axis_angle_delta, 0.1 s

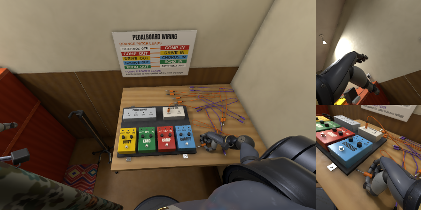R 312 -388 -4, 2 44 -90, 100 -2 1, 2, tips 18 33 106, 19 58 107, 6 43 71, -10 41 61, -21 40 56. L 520 286 436, 87 0 -50, -50 0 -87, 96, tips 15 12 123, 21 -106 124, 4 -106 125, -13 -107 122, -28 -104 102. Base. Head -23 51. Camera 120 -29 748, 58 -25 -77, -40 -92 0

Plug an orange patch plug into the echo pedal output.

right position: -0.3 0.2 -0.6; rotation: 0.91 0.39 -0.16 1.6; gripper: 0.0; thumb: 0.0 0.3 -0.2; index: 0.1 -0.5 -0.2; middle: 0.0 0.0 -0.2; ring: 0.0 0.1 -0.2; little: 0.0 0.1 -0.1
left position: 0.0 -0.1 0.0; rotation: 0.93 0.37 0.01 0.1
base: 0.0 0.0 0.0
